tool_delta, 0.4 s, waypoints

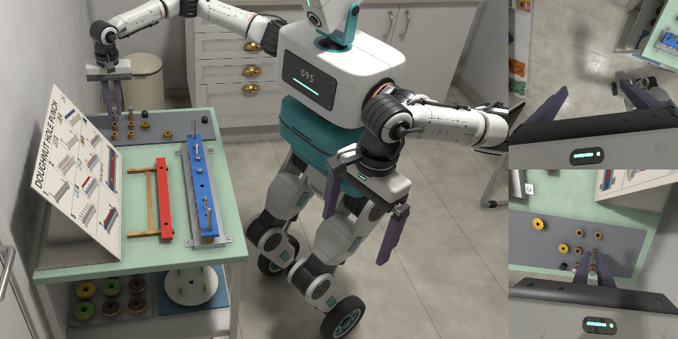R -392 884 1333, 0 100 0, -98 0 -18, 17. L 227 672 637, 0 100 0, -61 0 79, 128. Base. Camera 972, 4 64 77, 100 -6 0

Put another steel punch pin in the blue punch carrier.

R616421481500500500496 L500500500 B500500500
